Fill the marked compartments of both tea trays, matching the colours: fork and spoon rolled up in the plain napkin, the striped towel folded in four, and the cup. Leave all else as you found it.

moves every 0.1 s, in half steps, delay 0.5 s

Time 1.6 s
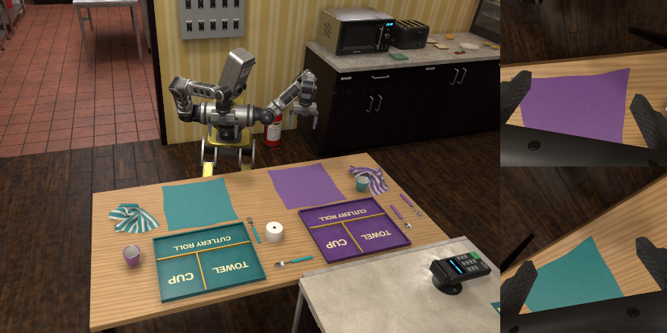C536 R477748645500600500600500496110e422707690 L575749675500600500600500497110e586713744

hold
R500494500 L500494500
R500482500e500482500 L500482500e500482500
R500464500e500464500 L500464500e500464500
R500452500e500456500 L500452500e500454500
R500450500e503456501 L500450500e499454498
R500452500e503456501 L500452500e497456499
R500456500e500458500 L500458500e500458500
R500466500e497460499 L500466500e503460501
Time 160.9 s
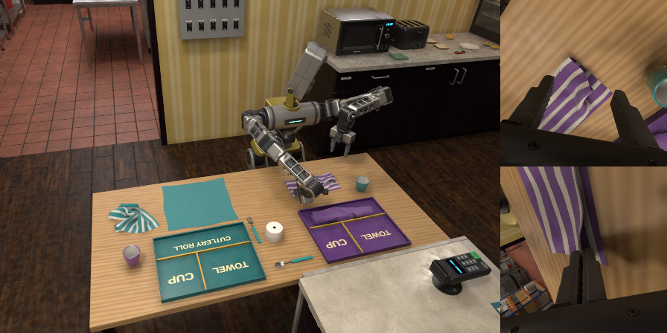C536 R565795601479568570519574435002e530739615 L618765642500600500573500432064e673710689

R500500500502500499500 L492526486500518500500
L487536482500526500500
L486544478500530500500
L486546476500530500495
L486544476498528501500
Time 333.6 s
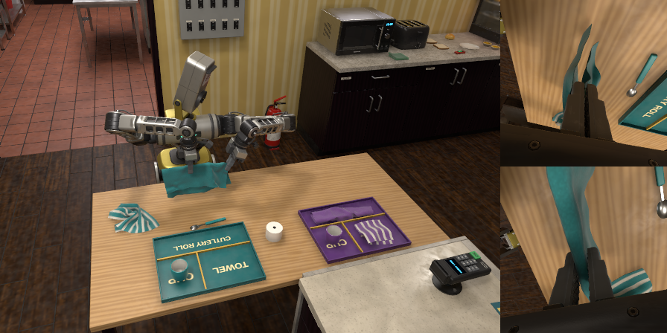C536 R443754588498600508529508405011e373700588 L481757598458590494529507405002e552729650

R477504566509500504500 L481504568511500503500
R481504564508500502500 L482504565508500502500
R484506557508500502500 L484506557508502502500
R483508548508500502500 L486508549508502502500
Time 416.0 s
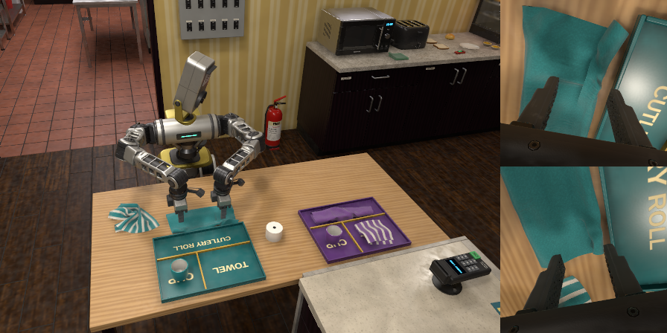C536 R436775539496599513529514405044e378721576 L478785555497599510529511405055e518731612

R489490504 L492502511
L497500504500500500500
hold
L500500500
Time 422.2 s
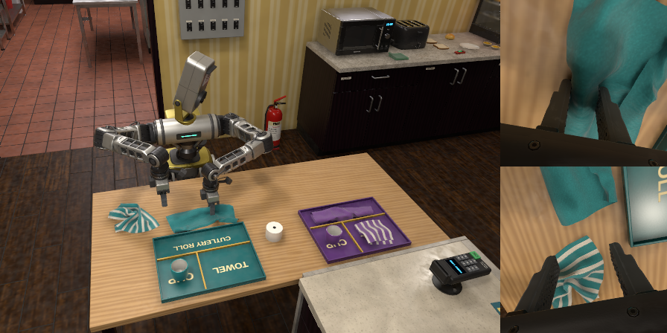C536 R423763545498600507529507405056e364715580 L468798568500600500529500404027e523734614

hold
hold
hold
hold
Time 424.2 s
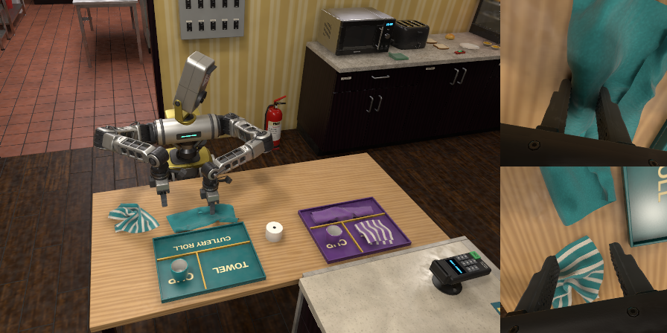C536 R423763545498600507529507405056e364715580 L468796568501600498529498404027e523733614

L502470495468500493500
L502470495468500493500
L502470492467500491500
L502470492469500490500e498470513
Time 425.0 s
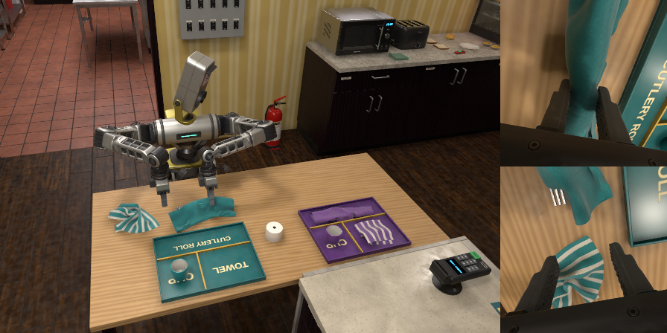C536 R423763545498600507529507405056e363715580 L469783566511592462526461412027e526722620

L503480489469500490500
L502480492467500491500
L502478492467500491500
L504478491469500490500
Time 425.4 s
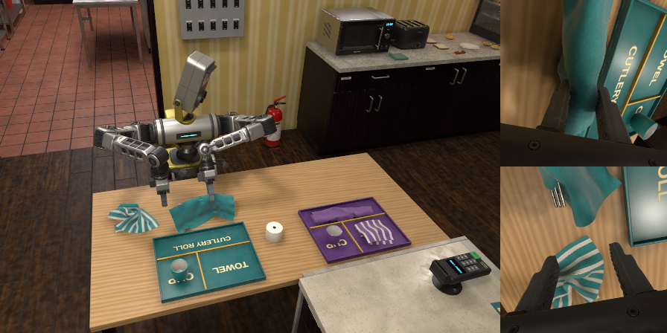C536 R423763545498600507529507405056e363715580 L469778564518579441523439424027e525717622

L501480490469500490500
L502482492467500491500e480494493
L502482492467500491500
L504484491467500491500
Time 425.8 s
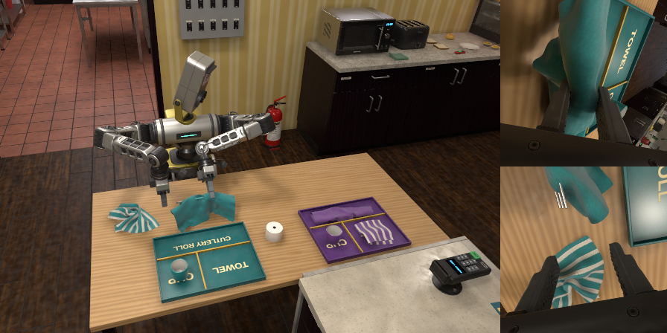C536 R423763545498600507529507405056e363715580 L470773561523559422517419444027e523715621

L502486492469500490500
L502488492469500490500
L502488492470500492500
L502490492471500493500
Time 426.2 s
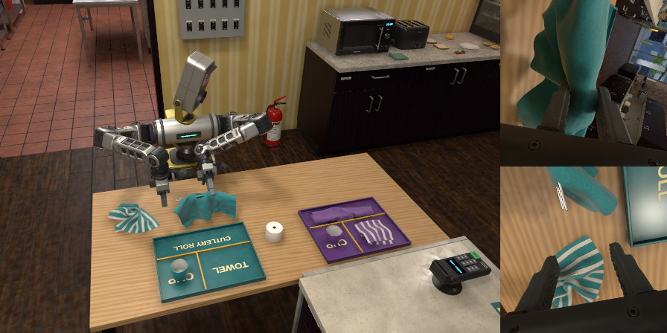C536 R422763545498600507529507405056e363715580 L470769560527539412511408462027e519714620

L502492495478500494500e477504488
L499496498486500496500
L500496500
hold
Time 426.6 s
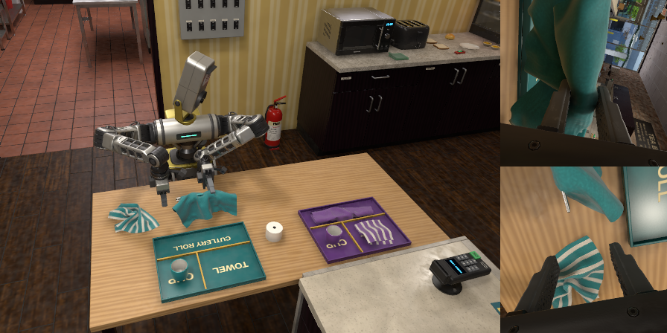C536 R423763545498600507529507405056e364715580 L471766558528513405503401487027e514717616

hold
hold
hold
hold
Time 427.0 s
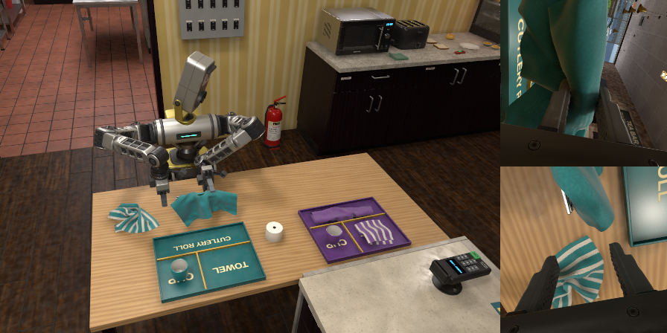C536 R423763545498600507529507405056e364715580 L471765557528504404501400496027e511717614

hold
L500500500497500499500
hold
L500498500500500500500
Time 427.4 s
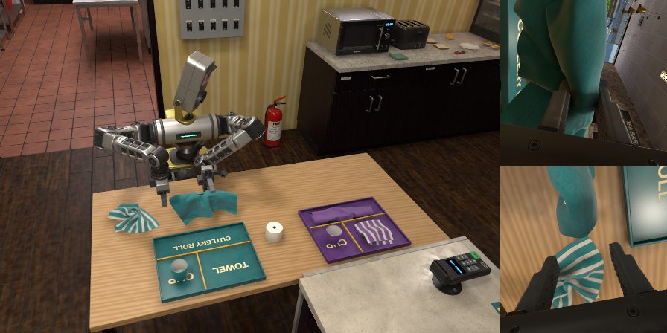C536 R423763545498600507529507405056e363715580 L471765557529504404501400496027e511717614

hold
L500500500
hold
hold
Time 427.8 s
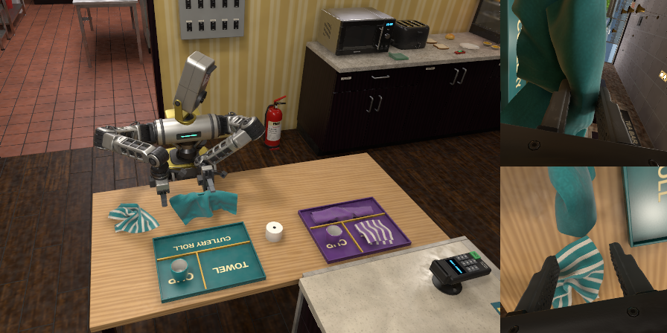C536 R423763545498600507529507405056e363715580 L471765557529503404501400497027e511718614

hold
hold
hold
hold
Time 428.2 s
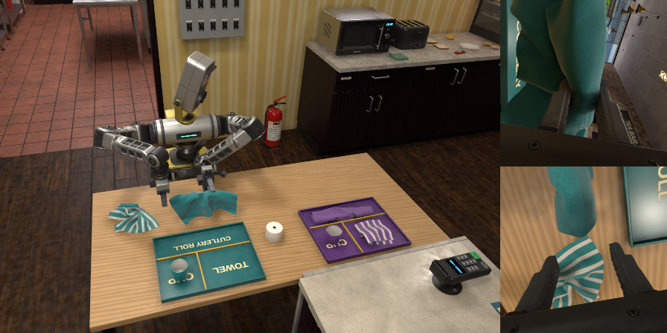C536 R423763545498600507529507405056e363715580 L471765557529504404501400496027e511717614

hold
hold
hold
hold
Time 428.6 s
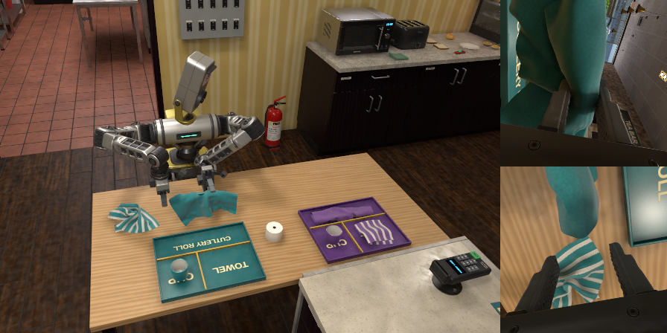C536 R423763545498600507529507405056e363715580 L471765557529504404501400496027e511717614

hold
hold
hold
hold
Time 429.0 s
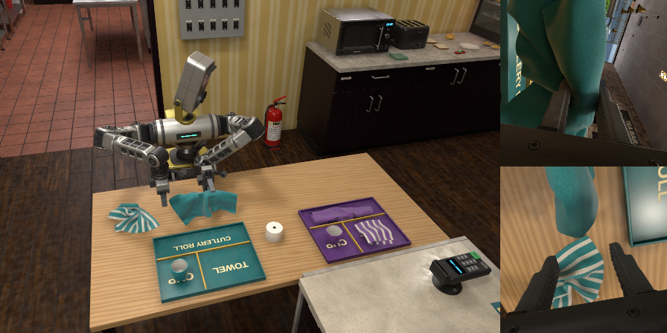C536 R423763545498600507529507405056e363715580 L471765557529504404501400496027e511717614

hold
hold
hold
hold
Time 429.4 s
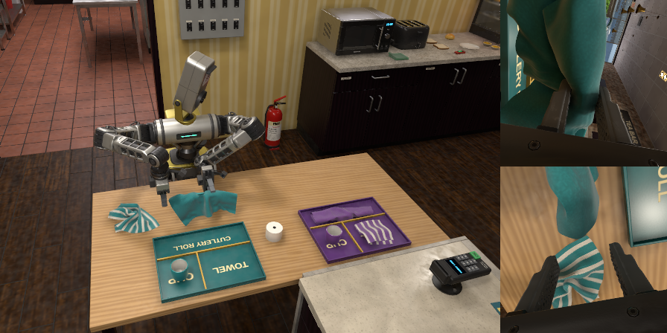C536 R423763545498600507529507405056e363715580 L471765557529504404501400496027e511717614

hold
hold
hold
hold
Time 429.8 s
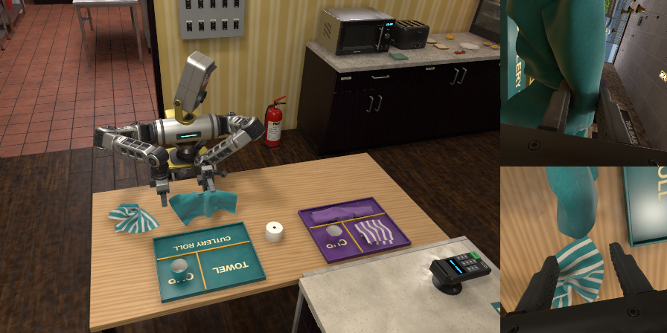C536 R423763545498600507529507405056e363715580 L471765557529504404501400496027e511717614

hold
hold
hold
hold
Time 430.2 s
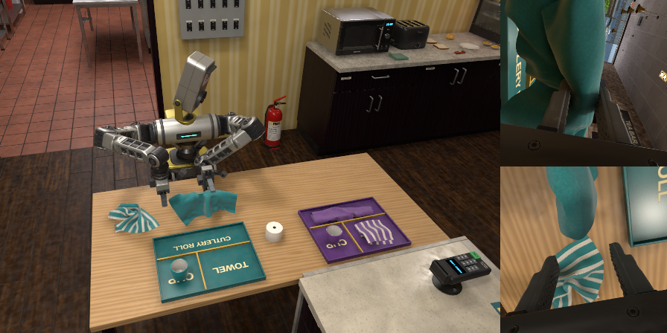C536 R423763545498600507529507405056e363715580 L471765557529504404501400496027e511717614

hold
hold
hold
hold
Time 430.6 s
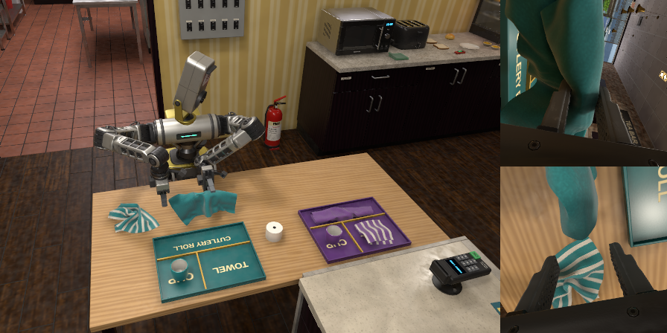C536 R423763545498600507529507405056e363715580 L471765557529504404501400496027e511717614

hold
hold
hold
hold
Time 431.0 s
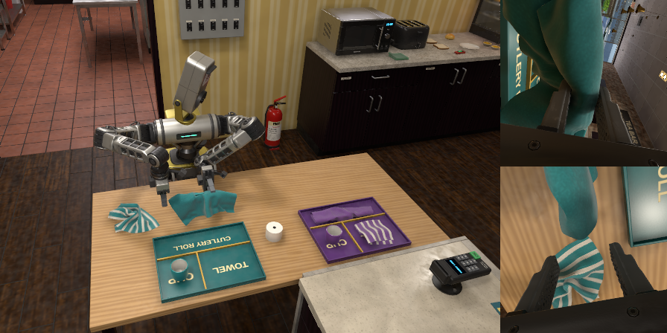C536 R423763545498600507529507405056e363715580 L471765557529504404501400496027e511717614

hold
hold
hold
hold
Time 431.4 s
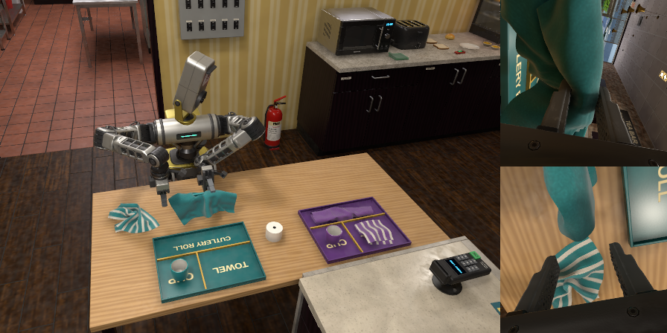C536 R423763545498600507529507405056e363715580 L471765557529504404501400496027e511717614

hold
hold
R505492502
R514484504
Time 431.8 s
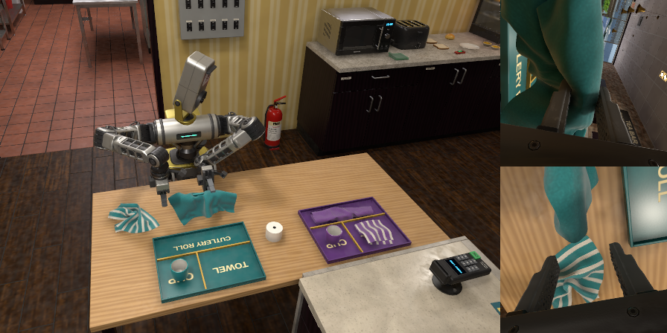C536 R423763545498600507529507405056e363715580 L471765557529504404501400496027e511717614

R527470508498500501500
R538462511
R549464514
R557472516
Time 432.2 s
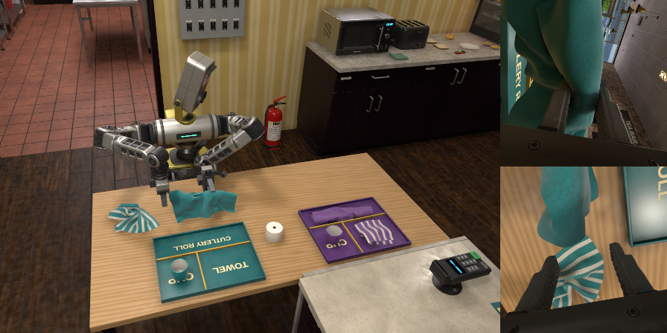C536 R423762545498600507529507405056e364715580 L471765557529504404501400496027e511717614

R565482518e558484504
R571490520
R573496519
R570500518
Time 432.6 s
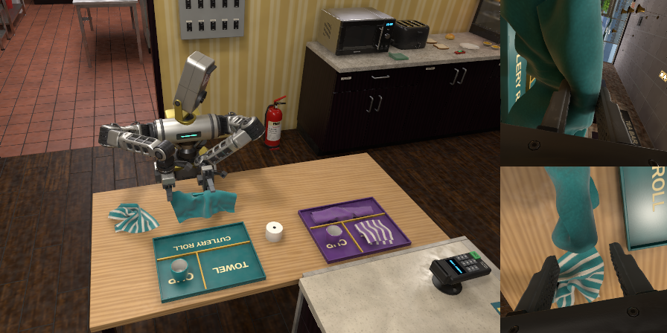C536 R432754547498600506529507404056e371711581 L471765557529504404501400496027e511717614

R562502516
R552506515
R541510511
R532512507
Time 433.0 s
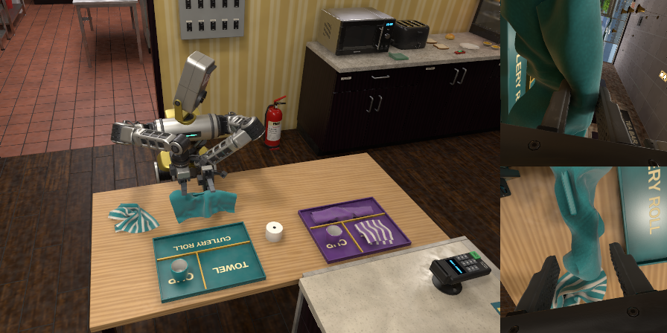C536 R448752552498600506529507404056e384709582 L471765557529504404501400496027e511717614

R522510506
R514506504
hold
R502502499
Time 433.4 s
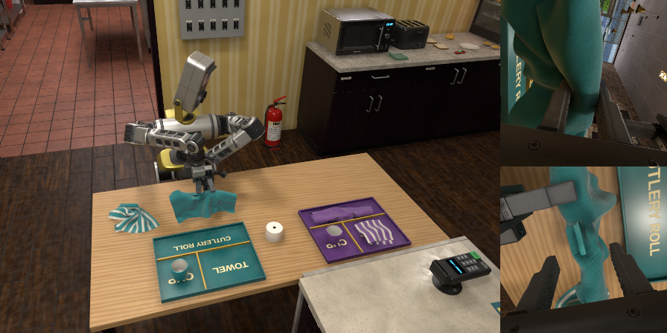C536 R458754554498600507529507404056e395711583 L471765557529504404501400496027e511717614

hold
R500500500
hold
hold
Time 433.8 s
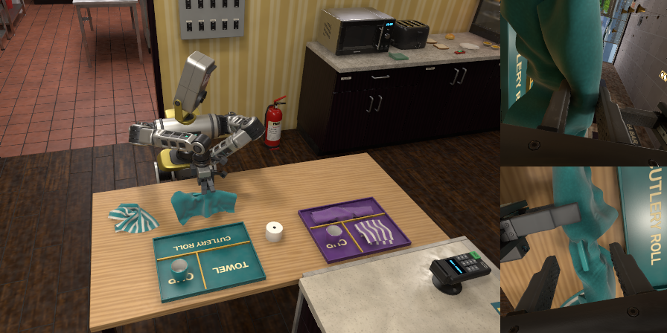C536 R461755555498600506529507404056e398711583 L471765557529504404501400496027e511717614

hold
hold
hold
hold
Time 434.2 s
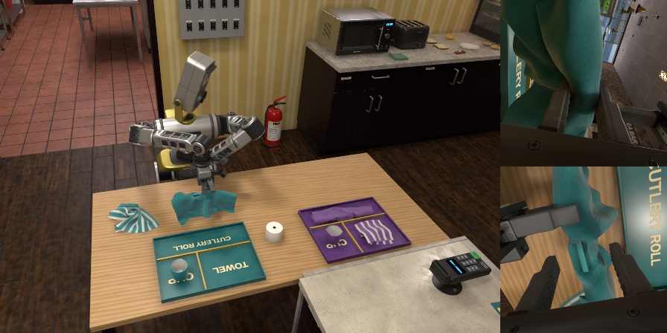C536 R461755555498600506529507404056e398712583 L471765557529504404501400496027e511717614

hold
hold
hold
hold
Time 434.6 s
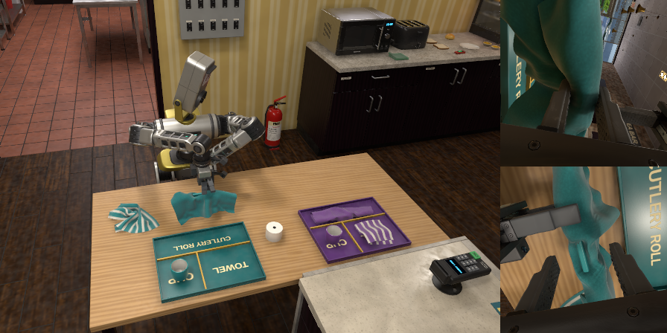C536 R461755555498600506529507404056e398711583 L471765557529504404501400496027e511717614

hold
hold
hold
hold
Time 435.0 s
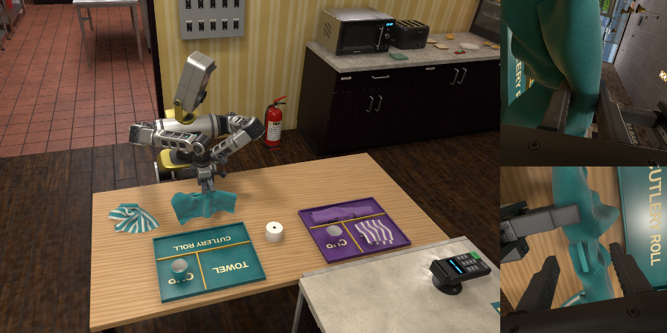C536 R461755555498600506529507404056e398711583 L471765557529504404501400496027e511717614

hold
hold
hold
hold
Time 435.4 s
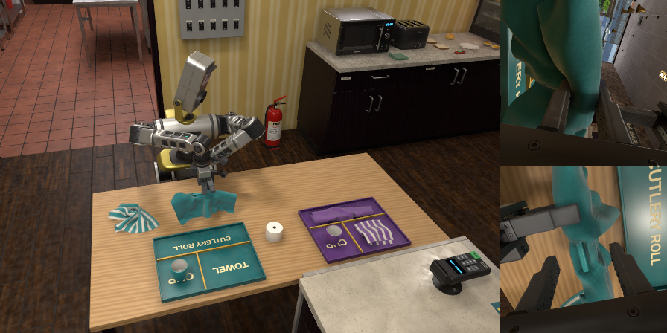C536 R461755555498600506529507404056e398711583 L471765557529504404501400496027e511717614

hold
hold
hold
hold
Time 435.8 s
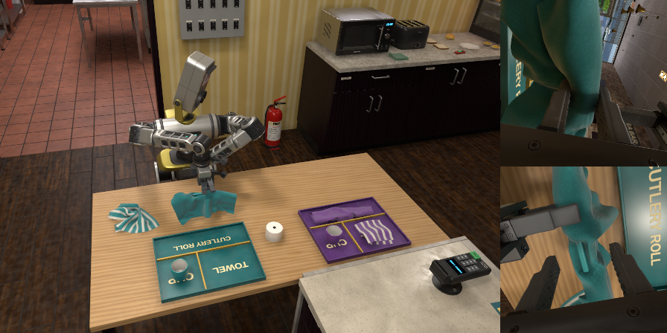C536 R461755555498600506529507404056e398711583 L471765557529504404501400496027e511717614

hold
hold
hold
hold
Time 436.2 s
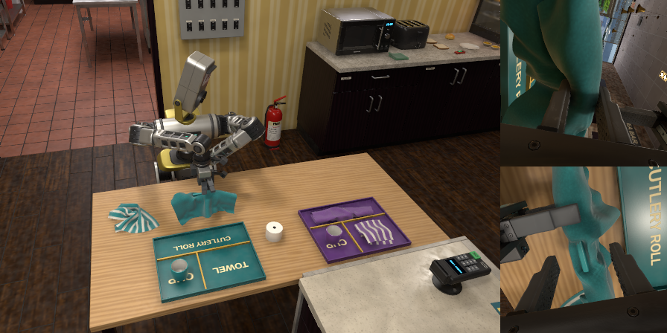C536 R461755555498600506529507404056e398711583 L471765557529504404501400496027e511717614

hold
hold
hold
hold
